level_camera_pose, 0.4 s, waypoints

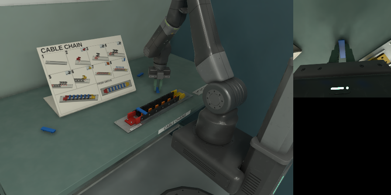R 103 577 1061, 0 100 -1, 99 0 11, 15. Base. Camera 593, 4 52 86, 100 -8 0
R526644515500600499599500511015 B500500500

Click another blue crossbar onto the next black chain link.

R526643515500600499599500511000
